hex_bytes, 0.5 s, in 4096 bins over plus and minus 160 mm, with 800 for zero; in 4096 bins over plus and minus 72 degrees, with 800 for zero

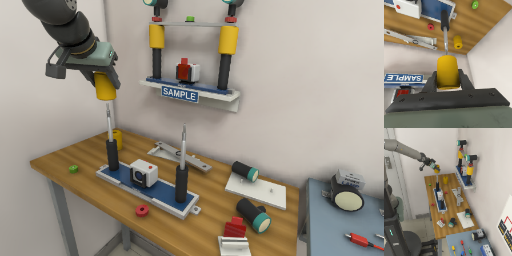R -225 106 531, 7 73 68, -100 0 10, 49. Base. Camera 394, 3 38 92, 100 -7 0

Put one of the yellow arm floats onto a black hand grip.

94480796280080080099C800800800
